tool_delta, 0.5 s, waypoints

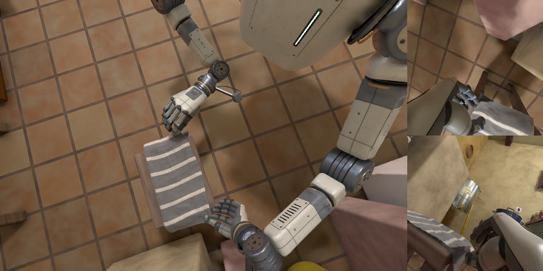R -87 650 124, -48 55 -68, -45 -82 -35, 25, tips 15 27 124, 21 67 125, 4 66 125, -12 66 122, -28 69 109. L 19 649 -135, -79 58 20, -60 -80 -5, 25, tips 15 -27 124, 21 -66 126, 4 -68 126, -12 -67 122, -28 -69 109. Camera 977, -1 99 16, 100 1 0

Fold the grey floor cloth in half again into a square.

R469488469500500500501t500500500i499500499m500499500r500500500l500500500 L484481458500500500499t500500500i500500499m500501500r500500500l500500500
